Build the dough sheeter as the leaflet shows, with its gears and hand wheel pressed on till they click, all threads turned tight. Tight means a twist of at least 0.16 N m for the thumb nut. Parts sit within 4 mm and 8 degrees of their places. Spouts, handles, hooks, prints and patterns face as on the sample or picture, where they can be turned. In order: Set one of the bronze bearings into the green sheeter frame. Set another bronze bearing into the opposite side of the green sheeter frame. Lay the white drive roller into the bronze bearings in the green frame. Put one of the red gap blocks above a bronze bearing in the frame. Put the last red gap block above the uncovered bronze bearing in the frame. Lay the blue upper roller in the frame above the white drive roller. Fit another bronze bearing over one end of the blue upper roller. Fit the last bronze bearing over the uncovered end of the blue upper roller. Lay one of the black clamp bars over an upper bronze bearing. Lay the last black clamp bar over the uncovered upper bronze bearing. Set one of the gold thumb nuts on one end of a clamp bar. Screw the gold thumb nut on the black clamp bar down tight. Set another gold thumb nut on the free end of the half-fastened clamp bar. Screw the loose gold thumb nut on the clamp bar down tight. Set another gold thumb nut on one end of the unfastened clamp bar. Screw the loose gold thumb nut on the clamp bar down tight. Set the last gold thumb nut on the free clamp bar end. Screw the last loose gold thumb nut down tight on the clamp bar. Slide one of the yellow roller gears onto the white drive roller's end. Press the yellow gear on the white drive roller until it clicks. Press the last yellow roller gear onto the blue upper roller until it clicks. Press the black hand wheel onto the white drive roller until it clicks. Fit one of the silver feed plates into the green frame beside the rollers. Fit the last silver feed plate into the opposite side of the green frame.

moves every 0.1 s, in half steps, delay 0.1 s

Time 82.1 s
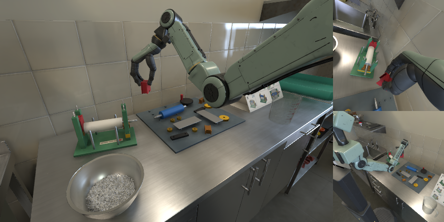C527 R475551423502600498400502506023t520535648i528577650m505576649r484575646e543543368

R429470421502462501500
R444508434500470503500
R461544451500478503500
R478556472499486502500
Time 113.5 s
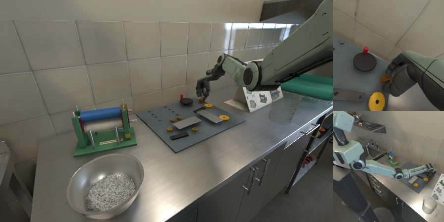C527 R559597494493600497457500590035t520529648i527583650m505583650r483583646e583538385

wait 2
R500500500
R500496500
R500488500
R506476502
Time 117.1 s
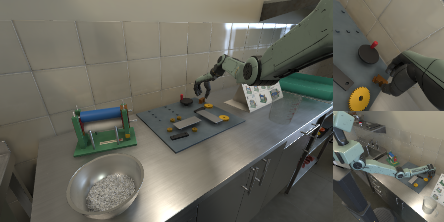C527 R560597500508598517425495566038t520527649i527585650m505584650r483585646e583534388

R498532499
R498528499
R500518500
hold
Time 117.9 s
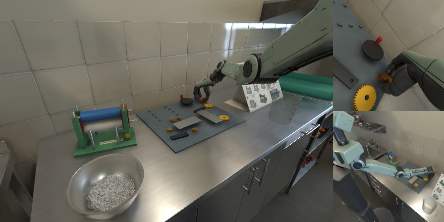C527 R559604499508598517425495566037t520528649i527585650m505584650r483585646e583532389

Rt500511500i500489500m500490500r500490500
Rt500505500i500493500m500495500r500494500
Rt500505500i500495500m500494500r500494500
Rt500504498i500497498m500499499r500494500
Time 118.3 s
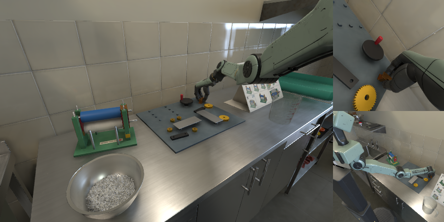C527 R559605499508598517425495566016t520539649i527573651m505574650r483574646e583532389

Rt501512496i500494497m500498498
Rt501515495i500492497m500497498
Rt501515494i500491497
Rt501515495
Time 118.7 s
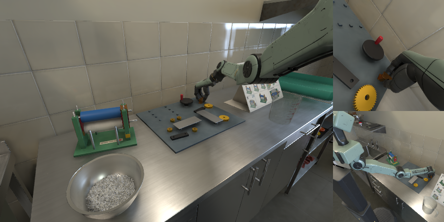C527 R559605499508598517425495566011t520542648i527572649m505573649r483569646e583532389

Rt501515495i500489497m501495498r500499500
hold
hold
Ri499489496
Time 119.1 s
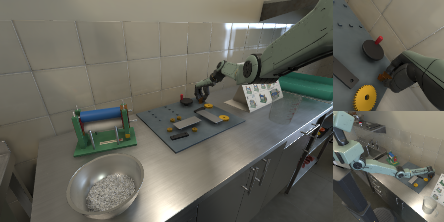C527 R559605499508598517425495566009t520544647i528571650m506573649r483568646e583532389

R498496499
R498486499
R500470500
R499450502
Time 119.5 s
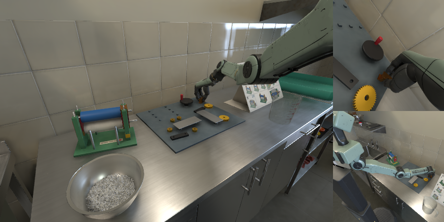C527 R559604499508598517425495566009t520544647i527571650m506573649r483568646e583533389

R493426500500498500500
R486406500
R471398492500498500500
R454398478498496499500
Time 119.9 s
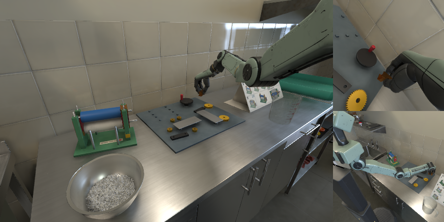C527 R558589500508598517425494566009t520544647i527571650m506573649r483568646e583534387

R433430463498496499500
R411480450498494499500
R396520439497492500500
R397536435497494500500
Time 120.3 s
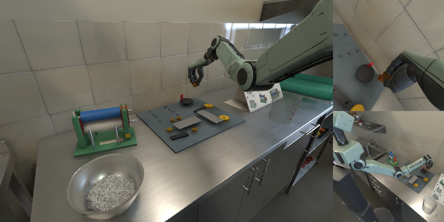C527 R544575492508598517423495563009t520544647i527571650m506573649r483568646e576539384

R402542431498494499500
R407542427500492500500
R410538422500492500500
R415536419500492500500
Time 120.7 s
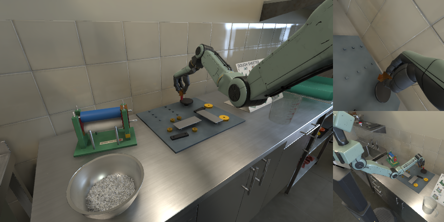C527 R522584477507598517420496559009t520544647i527571650m506573649r483568646e567548373

R417536413499492502500
R422536409499492502500
R427534405500492500500
R433532401500492500500
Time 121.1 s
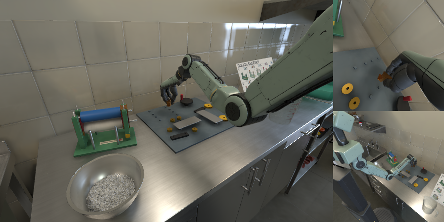C527 R504592458506598517416496554009t520544647i527571650m506573649r483568646e562557360

R440526404499494502500
R451518414499494502500
R466520434
R482528460499496502500t502514495
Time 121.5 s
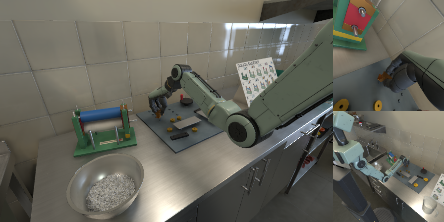C527 R490598437505598518414495550009t520544647i527571650m506573649r483568646e560565346

R493530483
R499524494
R500514500t501507498i500494498m500498499
Rt499500500i500499500m500501500
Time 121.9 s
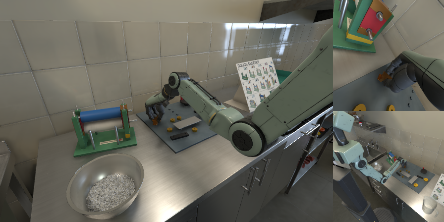C527 R487604432504598517413495549009t520544647i527571650m506572649r483568646e561567341

Rt500499500i500501500r500501500
Rm500501500
Rt500499500i500501500m500501500r500502500
Ri500501500m500502500r500502500
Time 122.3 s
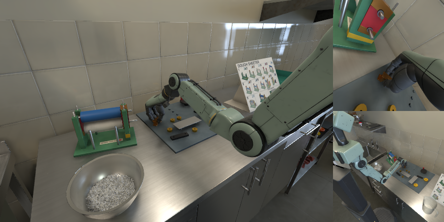C527 R488605432504598517413495549012t520542648i527572650m506573649r483568646e561567342

Rt500495500i500505500m500505500r500506500
Rt499489500i500509500m500509500r500511500
Rt499483500i500512500m500511500r501511500
Rt499483500r500512500
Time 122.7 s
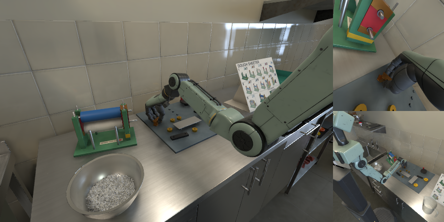C527 R487605432504598517413495549021t520537648i527577650m506579649r483574646e561567342

Rt499486500m500503500
hold
hold
Rt500499501
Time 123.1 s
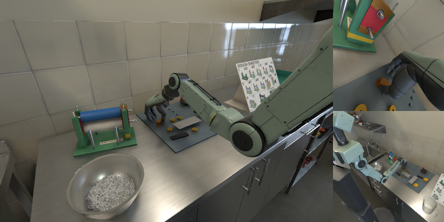C527 R487605432504598517413495549046t519520648i527586650m506586649r484586646e561567342

Rt500501501
Rt500503501
Rt500505501
R500502500t500505500
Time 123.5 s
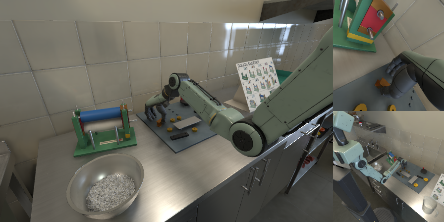C527 R488604432504598517413495549047t519520649i527586650m506586649r484586646e561567342

R500504500497500500500t501505500
R502508501492500504500t501504500
R503510502490500508500t501504500
R503512502491500506500
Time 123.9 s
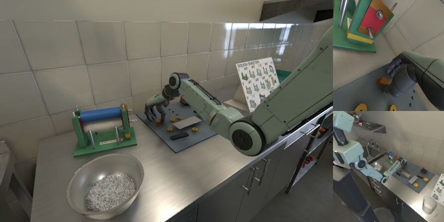C527 R488605432503599515413495549041t519525649i527586650m506586649r484586646e561566342

R502510501492500504500t501502500
R500506500495500504500
R500506500
hold
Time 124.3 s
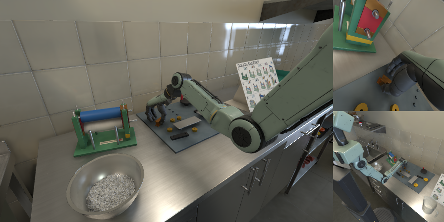C527 R488606432499600509413495549038t519528649i527586650m506586649r484586646e561566344

Rt501499500
Rt501498500
hold
Rt501497500
R505504496
R510502492t501497501
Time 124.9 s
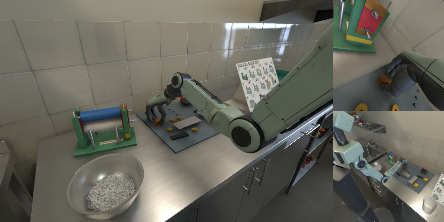C527 R488606432499600509413494549038t519528648i527586650m506586649r484586646e561566344

R517496490496502499500t501496501
R519488491492506497500
R515484493492508497500
R508484496495508497500t500499500
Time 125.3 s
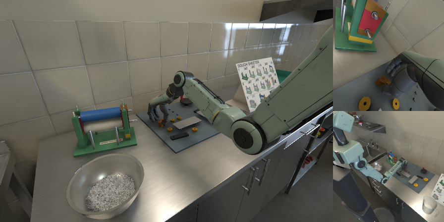C527 R491604430500600506414497552042t520525649i527586650m506586649r484586646e563566343

R504488498497506498500t499500500
R501496498497502498500
Rt499502500
R500500500
